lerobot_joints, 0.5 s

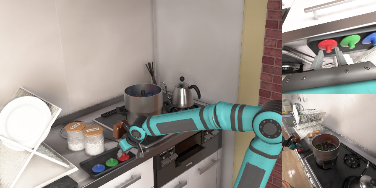R joints 5 -19 129 -14 34 22, 571 -77 888, 57 -19 -80, 32 95 0, 35. Camera -153 1051 1711, 44 -82 -37, -89 -46 -5
{"j1.pos": 5.3, "j2.pos": -18.5, "j3.pos": 129.1, "j4.pos": -14.0, "j5.pos": 34.1, "j6.pos": 22.4, "grip.pos": 32}

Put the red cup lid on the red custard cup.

{"j1.pos": 5.2, "j2.pos": -18.4, "j3.pos": 129.2, "j4.pos": -14.1, "j5.pos": 34.0, "j6.pos": 22.6, "grip.pos": 4}
